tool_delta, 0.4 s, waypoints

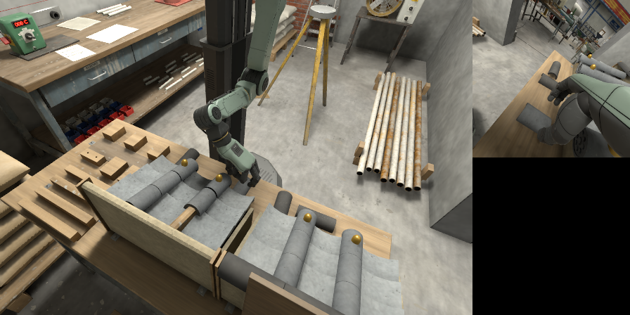R 40 704 582, -2 100 -1, 87 1 -49, 68, tips 20 13 149, 31 100 150, 9 100 150, -13 49 80. Base. Camera 788, 2 72 69, 100 -3 0

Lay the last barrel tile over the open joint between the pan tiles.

R506503532499502500501t500501500i500500500m500499500r500500500 B500500500
